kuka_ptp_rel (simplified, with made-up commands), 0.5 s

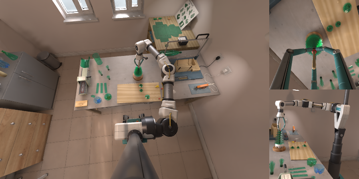R joints 95 17 -104 44 -78 84 84, 710 -100 245, 0 0 -100, -53 85 0, 15, tips 0 -13 199, 12 6 199, -13 8 200. Torso joints 415. Base. Camera 45 -10 1155, 37 -2 -93, -7 -100 0

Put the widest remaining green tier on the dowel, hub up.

PTP_REL {A1 0.04, A2 0.09, A3 0.01, A4 0.21, A5 -0.01, A6 0.00, A7 0.11}
GRIP(29.2)
SET_thumb({thumb_x 0.0, thumb_y -7.0, thumb_z 0.2})
SET_index({index_x 7.2, index_y 4.1, index_z 0.3})
SET_middle({middle_x -5.9, middle_y 4.0, middle_z 0.4})
